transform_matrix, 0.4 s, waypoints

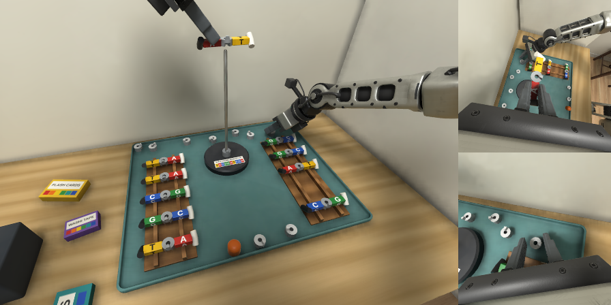R 647 -277 35, 55 33 -77, 51 -86 0, 34. L 557 -76 336, 4 -61 -79, -100 -7 0, 15. Base. Head -12 42. Camera 122 -18 430, 73 -16 -66, -21 -98 0
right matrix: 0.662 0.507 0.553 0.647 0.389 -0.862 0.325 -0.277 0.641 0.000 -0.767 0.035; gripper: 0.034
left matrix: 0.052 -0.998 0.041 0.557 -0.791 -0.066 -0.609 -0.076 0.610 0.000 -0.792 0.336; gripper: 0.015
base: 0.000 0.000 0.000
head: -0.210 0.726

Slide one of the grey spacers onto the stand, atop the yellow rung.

right matrix: 0.661 0.506 0.554 0.647 0.388 -0.862 0.325 -0.275 0.642 0.000 -0.767 0.028
left matrix: 0.052 -0.998 0.043 0.560 -0.790 -0.068 -0.609 -0.075 0.611 -0.003 -0.792 0.325; gripper: 0.000
